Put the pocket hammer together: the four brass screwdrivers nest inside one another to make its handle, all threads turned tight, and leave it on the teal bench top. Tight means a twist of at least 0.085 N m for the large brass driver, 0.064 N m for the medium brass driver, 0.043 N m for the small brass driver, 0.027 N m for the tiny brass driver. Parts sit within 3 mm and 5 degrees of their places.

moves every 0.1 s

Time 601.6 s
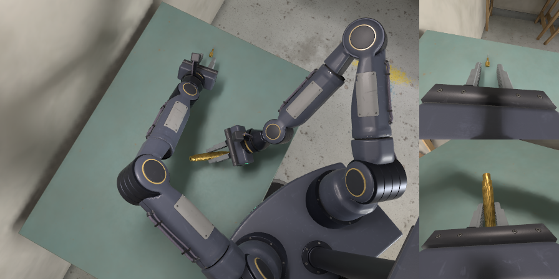C577 R498786301419556481477500597022e593711357 L498787382528557577594501466032e463710273

L502504505
hold
hold
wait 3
L499498498
hold
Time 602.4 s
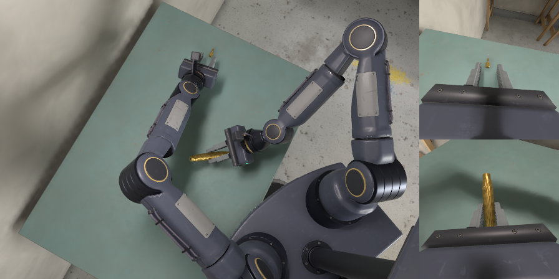C577 R498786301419556481477500597022e593711357 L498787383528557577594500466032e464711274

hold
hold
L501502501
L502506504500499500500
L503512508
L504517512
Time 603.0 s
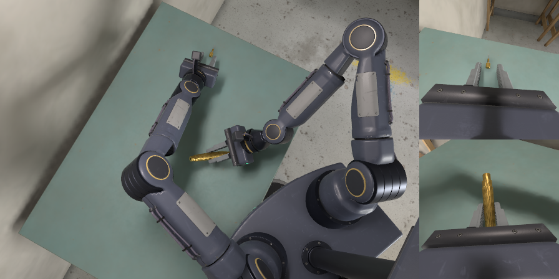C577 R498786301419556481477500597022e593711357 L498789384528557578594500467032e465714276

L505520514
L505519513
L504513510
L503507505
L501503502
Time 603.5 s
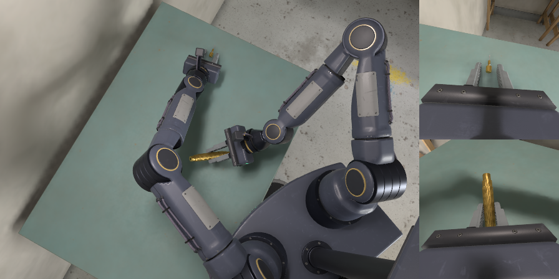C577 R498786301419556481477500597022e593711357 L500799391528557578594500467032e469723281

hold
L500499499
L501499498500500500468
hold
L500499499
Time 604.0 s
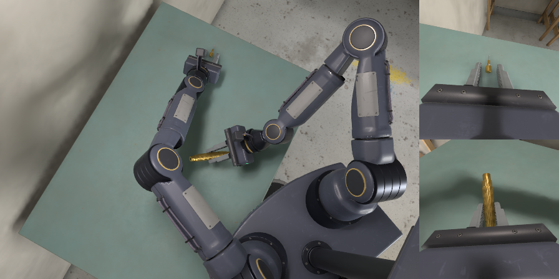C577 R498786301419556481477500597022e593711357 L501799391528557578594500467032e469723281

hold
hold
hold
hold
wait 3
L500494499
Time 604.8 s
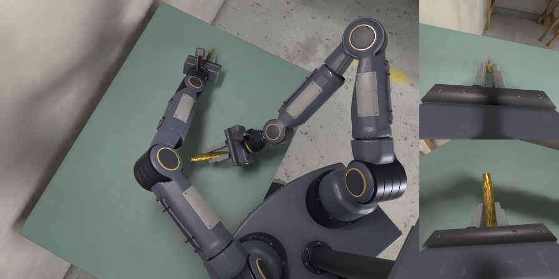C577 R498786301419556481477500597022e593711357 L500799391528557578594500467012e469723281

L499487497
L498477493
L496470488499501500500
L492466477496503499500
L489467466492506498500
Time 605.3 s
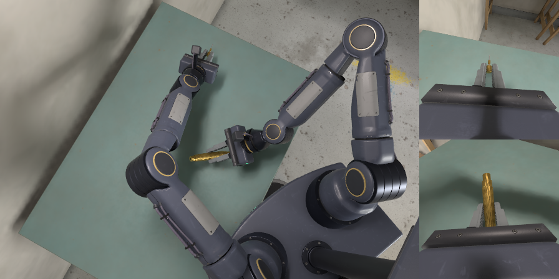C577 R498786301419556481477500597022e593711357 L498785384530559575593498464012e468710277

L486472460488509497500
L486479459486511496500e494472479
L486485459486511495500
L485487458485511495500
L486488457485512496500
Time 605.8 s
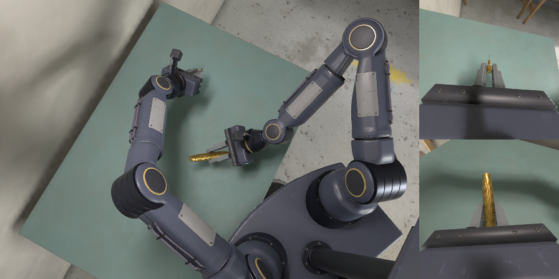C577 R498786301419556481477500597022e593711357 L490776362547572550584480450012e464695265

L486490456485512496500
L486492456485512496500
L486492456485512496500
L485492455485512496500
L485492454485511496500
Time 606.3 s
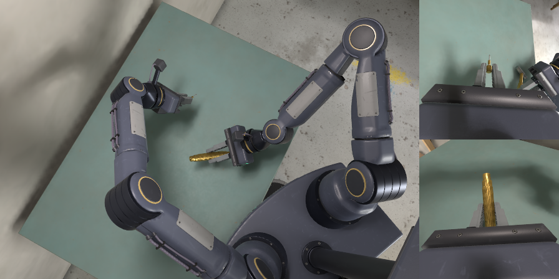C577 R498786301419556481477500597022e593711357 L482771339560578518570459442012e463690260

L486493454485512496500
L486494455485512496500
L486495454485512496500
L486496452485512497500e494506497
L488497450486511497500
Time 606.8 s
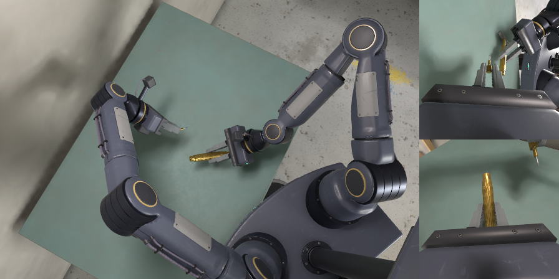C577 R498786301419556481477500597022e593711357 L475768317565575488556441442012e460691257

L490498447487509497500
L496503454491506498500
L503508464495504499500
L507509477
L508507490
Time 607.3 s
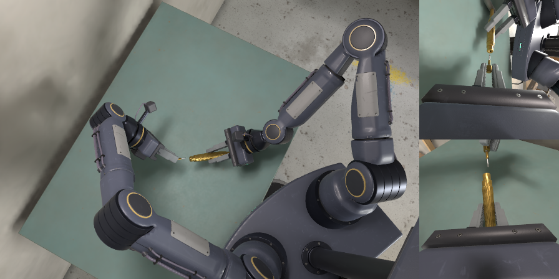C577 R498786301419556481477499597022e593711357 L474771296566570471548432445012e459688251

L505504497
hold
hold
L501499499
L502499499
L504501500
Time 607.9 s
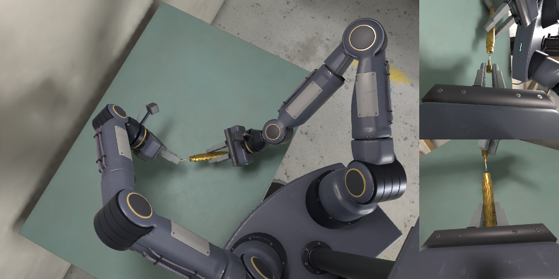C577 R498786301419556481477500597022e593711357 L475772296565570471548432445012e459687251

L507502500
L510504501500501500500
L511505502
L510504502
L508503501
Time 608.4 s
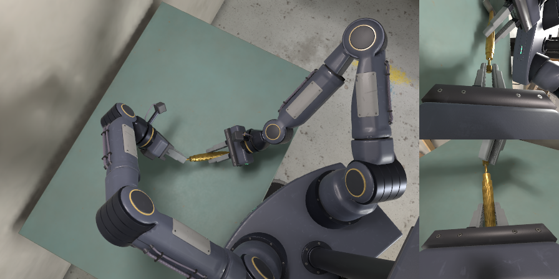C577 R498786301419556481477500597022e593711357 L480774297565570470548432445012e460688253

L507502500
L505502500
L503501500
hold
hold
L503500500
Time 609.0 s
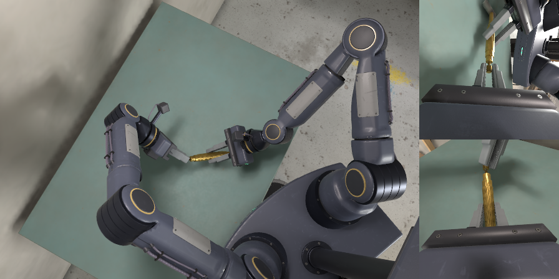C577 R498786301419556481477500597022e593711357 L482775297565570470548432445012e460688253

L505501500
L506502501500499501500
L506502501500499501519
hold
hold
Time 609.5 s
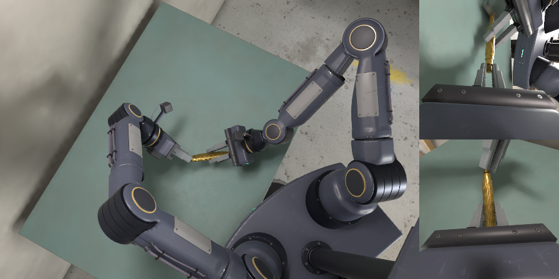C577 R499786301420556481477499597022e593711357 L483776298565570471549432446012e460688254

hold
hold
hold
hold
hold
L500499499499495499500
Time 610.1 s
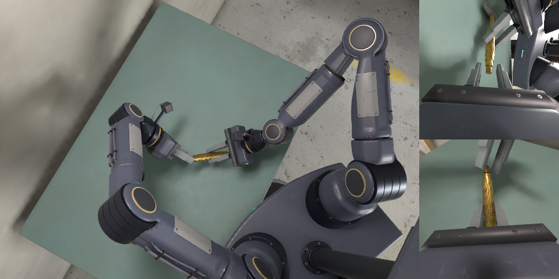C577 R498786301420556481477500597022e593711357 L484776298565570471549432445031e460688254

L500499498498488498500
L500500497494478496500e489501484
L499500497490469494500
L499500498487464491500
L500500498484462488500
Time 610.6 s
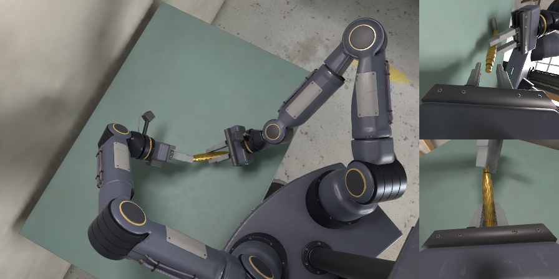C577 R498786301420556481477499597022e593711357 L483777297579561494559421481031e456688246

L500499498481462485500
L500499499478465484500
L500499500474473488500
L501500499471479491500
L502499500477486494500
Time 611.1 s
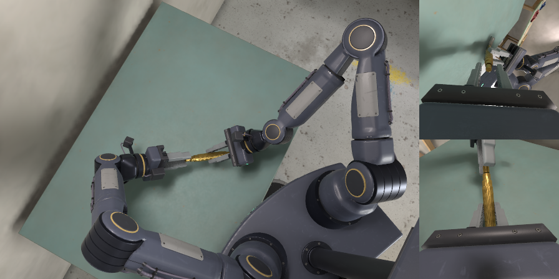C577 R498786301420556481477500597022e593711357 L483777297587546521532418548031e454688241

L501499499486492496500
L501499499493497498500
hold
hold
hold
hold
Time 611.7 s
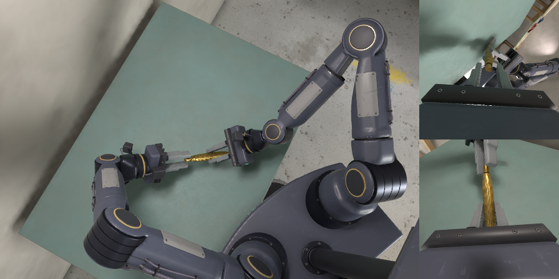C577 R498786301420556481477499597022e593711357 L483777297587545521525424560031e455687243

hold
L501500500
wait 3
L501500499500500500494
L501500499500500500469
hold
L501499499
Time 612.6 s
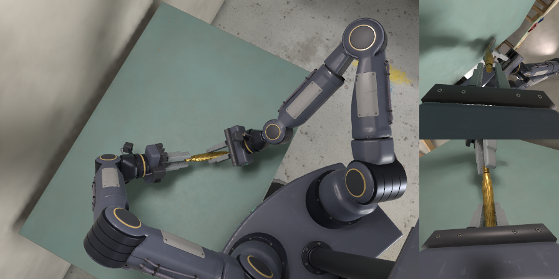C577 R498786301420556481477499597022e593711357 L483777297587545521525424560024e454688243

hold
hold
hold
L501499499503502501500
L501499499520510505500
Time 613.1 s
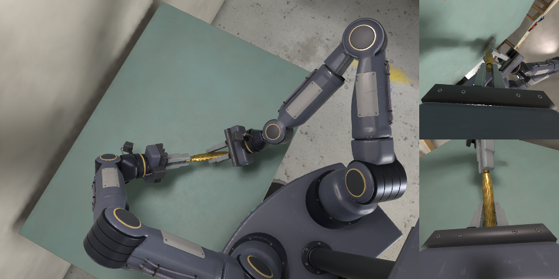C577 R498786301419556481477499597022e593711357 L483777297587545520528421555012e454687243

L501499499538520509500e489509486
L501500499546524511500
L501499499548525511500
L501499499548525511500
L501499500548525511500
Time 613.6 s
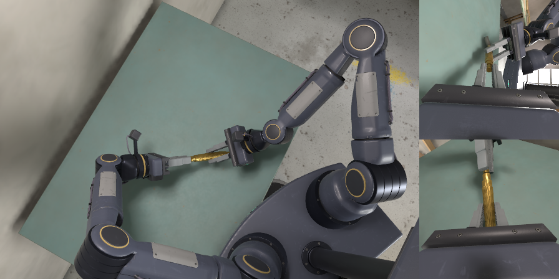C577 R498786300420556481477499597022e593711357 L483777297587545520550422462012e449692235

L501499499548525511500
L501499499548525510500e488516484
L501499499548525510500
L500499499549525511500
L501499499548524511500
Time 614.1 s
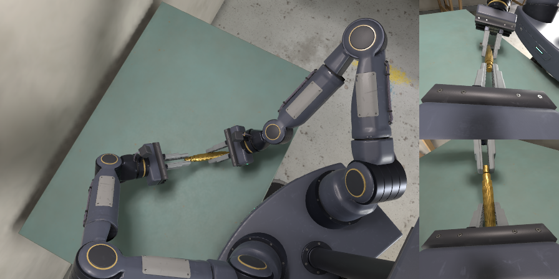C577 R498786300419556481477500597022e593711357 L483777297587545520528488405012e443699226

L501500500548525511500e490521485
L501499500548525511500
L501499499547525511500
L501499499549525511500
L501499499549525511500e492526485
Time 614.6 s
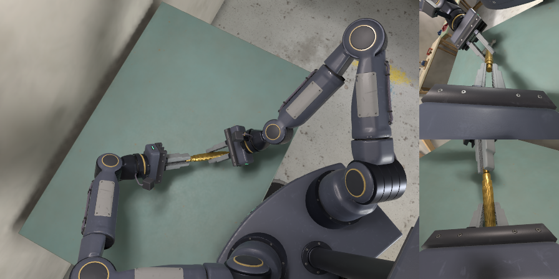C577 R498786301419556481477500597022e593711357 L483777297587545520479570432012e439709218

L501499500548525511500
L501499500549525511500
L501499500548525511500
L501499499548525511500e496531489
L501499500548525510500
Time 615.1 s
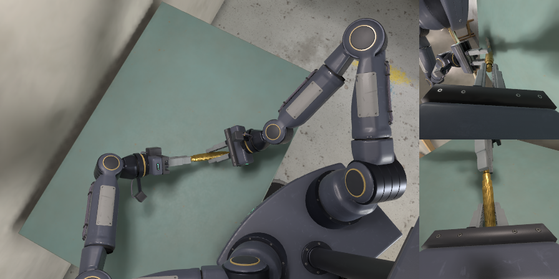C577 R498786301419556481477500597022e593712357 L483777297587546519450580535012e436724211

L501499499548524510500
L501499500549525511500
L501499500549525511500
L501499500549525511500e502534497
L501499499548524511500
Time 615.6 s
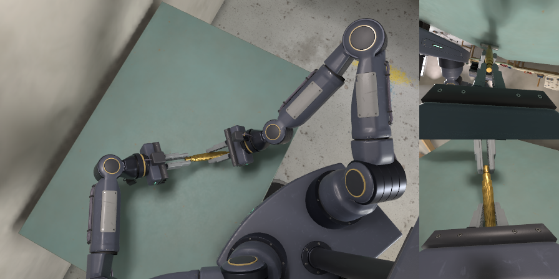C577 R498786301419556481477499597022e593711357 L483777297587546520475506597012e436740207

L501499499548525511500
L501499500548525511500e506533501
L501499500548525511500
L501499499548525510500
L501499499548525510500
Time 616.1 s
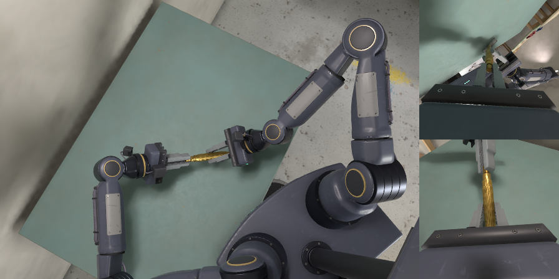C577 R498786300419556481477499597022e593711357 L483777297587545520519432571012e439757207

L501499499545523510510
L501499500528514506509e506517503
L501499500510505502500
hold
hold
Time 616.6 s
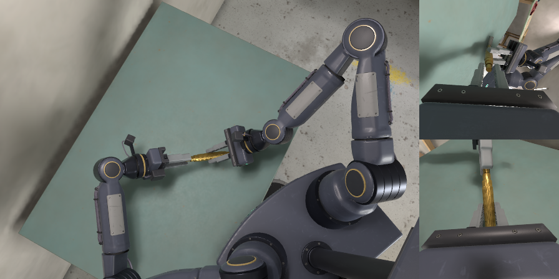C577 R498786301420556481477499597022e593711357 L483777297587545520538413530021e442764208

hold
hold
L501499499
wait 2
L501499500
L501499500497498500500
L501499500480490496500
L501499499462481491500
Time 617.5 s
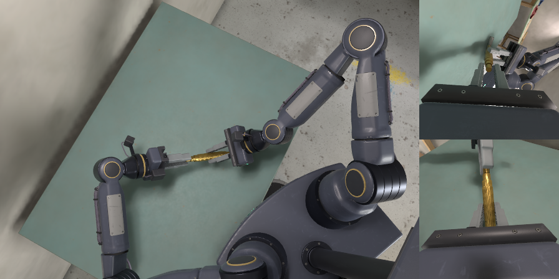C577 R498786301420556481477499597022e593711357 L483777297587545520534416542021e441762208

L501499499453476489500e493477496
L501500499452475489500
L501500500451475489500
L501499500451475489500
L501499500451474489500
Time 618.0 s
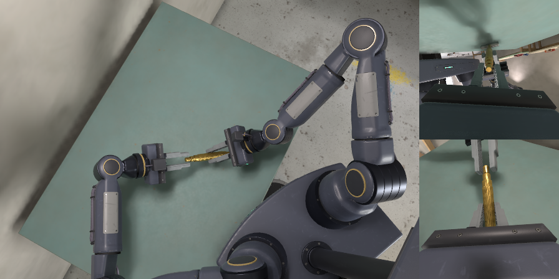C577 R498786301420556481477499597022e593711357 L483777297587545520487482598021e437747207

L501499499452475489500e496471503
L501499499453476489500
L501499499453475489500
L501499500451475489500e499471507
L501500500452475488500
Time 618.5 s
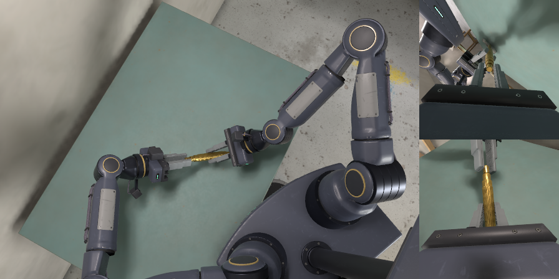C577 R498786300419556481477500597022e593711357 L483777297587545520452567557021e436730209

L501500500453476489500
L501500499452475489500
L501498499451475489500
L501499499452476489500e505477512
L501499500452475489500
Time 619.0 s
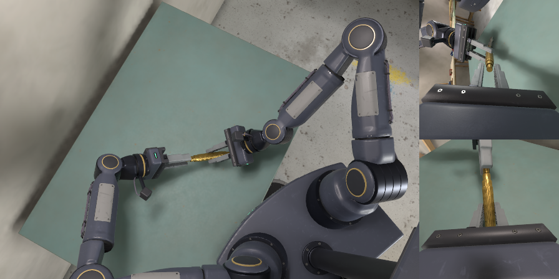C577 R498786301419556481477500597022e593712358 L483777297587545520465585461021e437715215

L501499500453475489500
L501499499452475489500
L501500499451475488500
L501499499452475488500
L501499500453476489500
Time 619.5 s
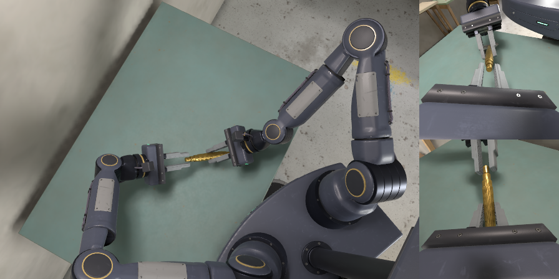C577 R498786301419556481477500597022e593712357 L483777297587544521512521403021e442702223

L501499500451475489500e509484516
L501500500452475489500
L501500499451475488500
L501499499451475488500
L501499499452475489500
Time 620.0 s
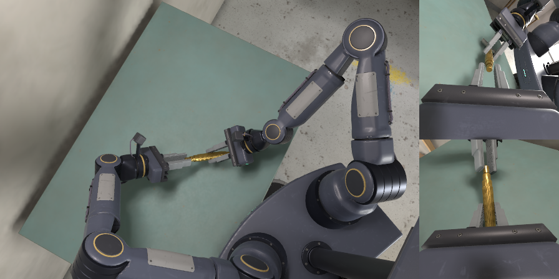C577 R498786301419556481477500597022e593712357 L483777297587544521547435440021e447694232

L502499499452476489500e509490514
L501499499452476489500
L500500500452475489500
L501500500452475489500
L501499499455477490500
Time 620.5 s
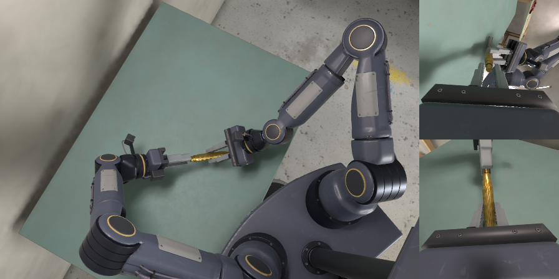C577 R498786301419556481477500597022e593712357 L483777297587545521536414535021e453689240

L501499499472486494500
L501500499490495498500
L501500499
L501499499500500500479
hold
hold
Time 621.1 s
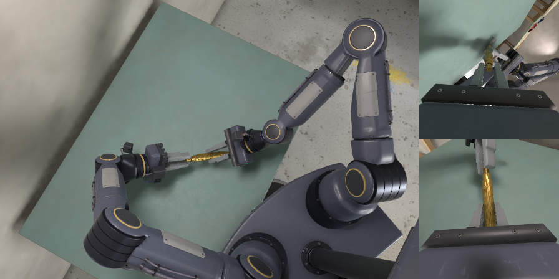C577 R498786301419556481477500597022e593712357 L483777297587545520525424560021e454688243

hold
hold
hold
hold
hold
L501500500520510505500
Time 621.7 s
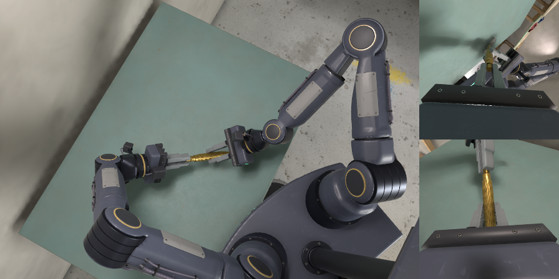C577 R498786301419556481477500597022e593712357 L483777297587545520527422557012e454688243

L501500500540521509500e489509486
L501499499547524511500
L501499499549525511500
L501499500548525511500
L501499500548525511500
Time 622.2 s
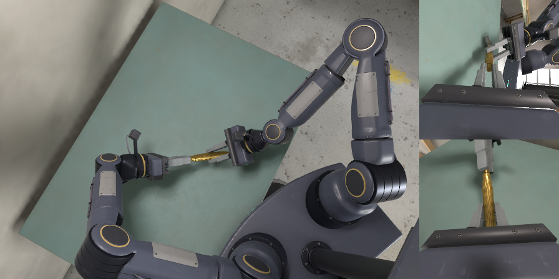C577 R498786301419556481477500597022e593711357 L483777297587545520549421463012e449692235

L501499499550525511500
L501499499549525511500e488516483
L501499499548525511500
L501499500548525511500
L501499500548525511500
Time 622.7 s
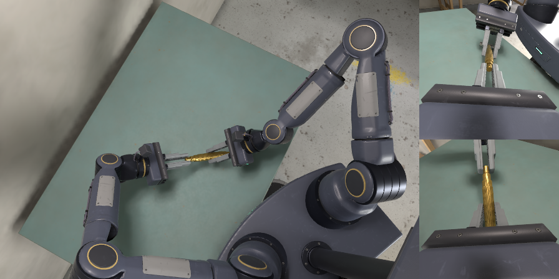C577 R498786301419556481477500597022e593712357 L483777297587546520524496403012e444699226

L501499500549526511500
L501499499549526511500e489523484
L501499499549525511500
L501499499549525511500
L501499499549525511500
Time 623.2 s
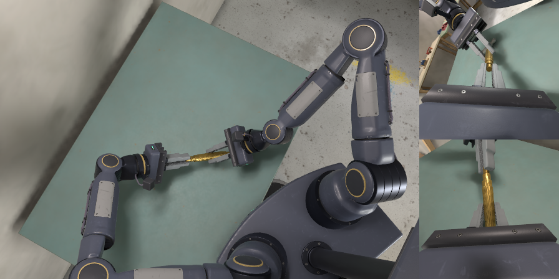C577 R498786300419556481477499597022e593712357 L483777297587546520475575439012e439709218

L501499500548525511500
L501499500548526511500e494530488
L501499499548525511500
L501499499548525510500
L501499499549526511500
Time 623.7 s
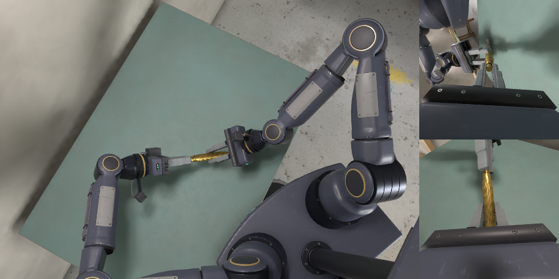C577 R498786300419556481477500597022e593711357 L483777297587545520451580535012e436724211

L501499500548525511500
Re500498500 L501499500548525511500e500533492
L501499499549525511500
L501499499548524510500
L501499499549525511500
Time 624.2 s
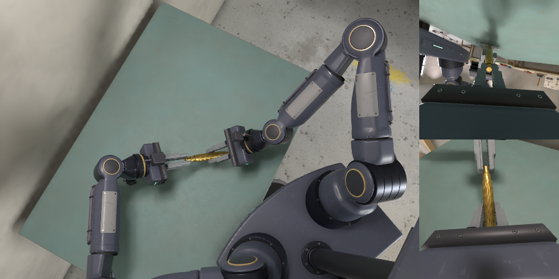C577 R498786300419556481477499597022e593711357 L483777297587545520474506596012e436741207

L501499500548525511500
L501499500549525511500e506533501
L501499500548524511500
L501499499549525511500
L501499499548525511500e508529505
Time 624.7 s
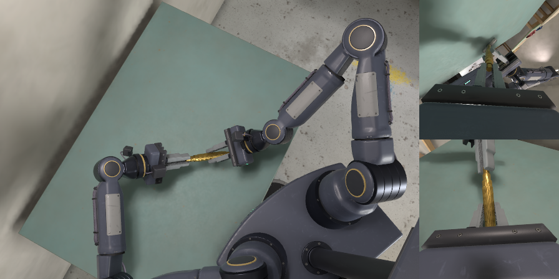C577 R498786300419556481477499597022e593711357 L483777297587545520523427564012e439757207

L501499500544523510510
L501499500529515507509
L501499500511505502500
hold
hold
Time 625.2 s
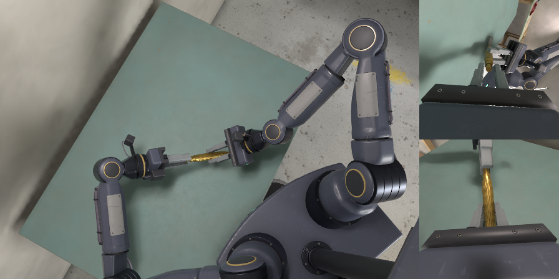C577 R498786300420556481477499597022e593711357 L483777297587545520538412530021e442764208

hold
hold
hold
L501499499480490496500
L501499499460480491500e493479498
L501499499452475489500
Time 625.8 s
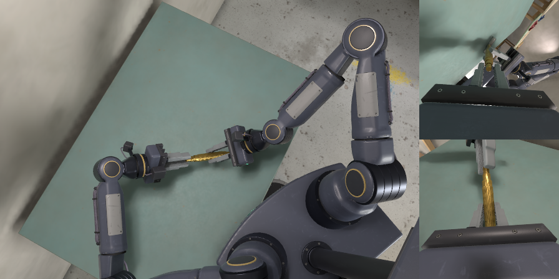C577 R498786300420556481477499597022e593711357 L483777297587545520522428566021e440759207

L501499500451475488500
L501499500451475488500e493472500
L501499500451475489500
L501499499452475489500
L501499499451475489500e496471503
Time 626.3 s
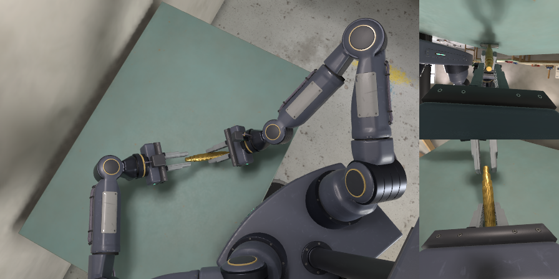C577 R498786301420556481477499597022e593711357 L483777297587545520473509596021e436743207

L501500499451475488500
L501500500451475488500
L501499500452475489500
L501499500452475489500
L501499499452475489500e502472510
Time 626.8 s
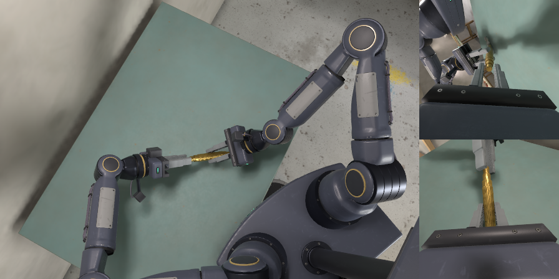C577 R498786301420556481477499597022e593711357 L483777297587544521451581531021e436727210

L501499499452476488500
L501499499452476488500
L501499500452475489500
L501499500452475489500e505476514
L501499499452475489500
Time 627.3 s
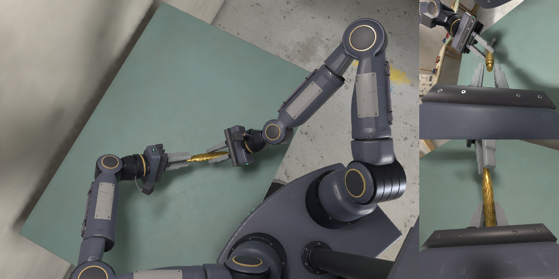C577 R498786300419556481477500597022e593711357 L483777297587545521478574436021e438712216

L501500499451475488500
L501500500452476488500
L501499500452476489500e507483516
L501499499452475489500
L501500499452475489500
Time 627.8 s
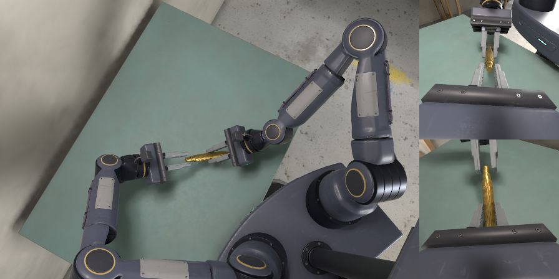C577 R498786300419556481477499597022e593711357 L483777297587545521527493404021e442701224

L501500499452475489500
L501499500452476489500
L501499499453476489500
L501499499451475488500
L501499499452475488500e509492514
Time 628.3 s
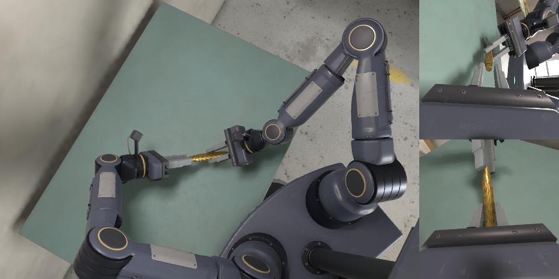C577 R498786301420556481477499597022e593711357 L483777297587545520549420466021e448693234

L501500500452475489500
L501500499452476489500
L501499500452476489500
L501499500454476490500
L501499499473486494500
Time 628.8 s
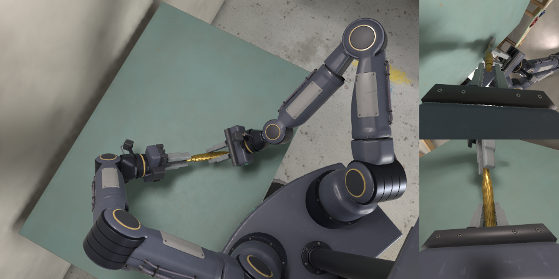C577 R498786301420556481477500597022e593711357 L483777297587545520527422557021e454688242

L501499499490495498500
hold
L501500499500500500494
hold
hold
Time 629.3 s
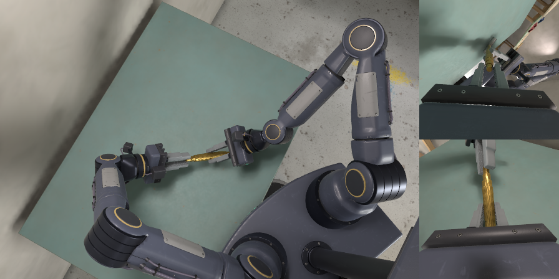C577 R498786301420556481477499597022e593711357 L483777297587545520525424560021e455688243

L501499500
hold
L501499499501500500495
L501499499
L501499499500500500496
hold
L501499499500500500496
